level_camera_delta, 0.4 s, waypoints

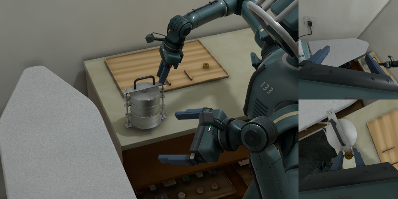R 19 1012 1471, -32 95 -5, -15 0 99, 31. L 37 749 849, -81 40 43, 34 -28 90, 110. Base. Camera 1199, -1 60 80, 100 2 0

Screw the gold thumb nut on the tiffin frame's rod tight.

R505501500505500466500 B500500500
